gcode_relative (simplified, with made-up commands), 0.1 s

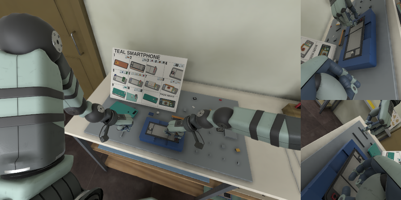R 441 44 60, 0 2 -100, -5 100 2, 6, tips 14 26 90, 15 53 91, 5 37 63, -8 34 55. L 384 247 76, 0 0 -100, -73 68 0, 0, tips 18 -37 67, 15 -41 105, 5 -36 62, -8 -33 56. Base. Head 22 48. Camera 128 30 642, 62 25 -74, 37 -93 0

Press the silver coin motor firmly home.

T1 G91 G1 X-0.1 Y-4.9 Z-2.7 A-0.1 B0.1 C-0.2 S5.8
T2 G91 G1 X0.0 Y0.0 Z0.0 A0.0 B0.0 C0.0 S0.1
